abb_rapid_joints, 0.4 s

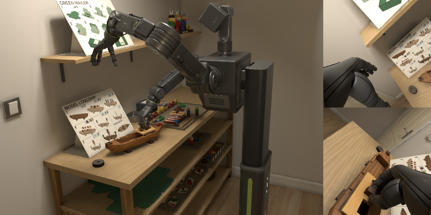R joints 84 31 -114 94 82 -26 -7, 515 -29 935, 9 -1 -100, 32 95 1, 7, tips 13 29 104, 20 49 105, 5 49 105, -8 36 47, -18 35 43. L joints -6 126 30 105 111 -67 33, 475 315 1354, 0 0 -100, -100 0 0, 81, tips 13 10 103, 18 -89 104, 3 -90 105, -11 -90 102, -24 -88 86. Torso joints 822. Base. Camera -376 1375 1574, 46 -83 -30, -88 -47 -4
T_ROB_R: MoveAbsJ [84.3,31.5,-113.6,94.1,81.9,-25.8,-7.2], vmax, fine, tool0;
T_ROB_R: g_MoveTo 7.0;
T_ROB_R: Set_thumb [12.9,29.2,104.3];
T_ROB_R: Set_index [20.5,48.6,105.4];
T_ROB_R: Set_middle [5.3,49.0,105.1];
T_ROB_R: Set_ring [-8.1,35.5,47.2];
T_ROB_R: Set_little [-18.2,34.7,42.9];
T_ROB_L: MoveAbsJ [-6.4,125.9,30.3,105.1,111.4,-66.6,32.8], vmax, fine, tool0;
T_ROB_L: g_MoveTo 80.6;
T_ROB_L: Set_thumb [12.7,10.4,103.3];
T_ROB_L: Set_index [17.7,-89.0,104.3];
T_ROB_L: Set_middle [3.3,-89.5,105.2];
T_ROB_L: Set_ring [-10.6,-90.1,102.1];
T_ROB_L: Set_little [-23.6,-87.9,85.7];
Set_torso [822.1];
Set_base [0.0,0.0,0.0];

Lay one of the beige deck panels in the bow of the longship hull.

T_ROB_R: MoveAbsJ [84.2,31.0,-114.7,93.9,79.9,-24.3,-5.5], vmax, fine, tool0;
T_ROB_R: g_MoveTo 0.0;
T_ROB_R: Set_thumb [14.8,44.8,98.7];
T_ROB_R: Set_index [18.6,39.8,102.3];
T_ROB_R: Set_middle [4.7,41.0,101.3];
T_ROB_R: Set_ring [-8.2,34.8,47.7];
T_ROB_R: Set_little [-18.0,34.7,42.8];
T_ROB_L: MoveAbsJ [-6.4,125.7,30.1,105.4,111.1,-66.4,33.0], vmax, fine, tool0;
Set_torso [824.2];
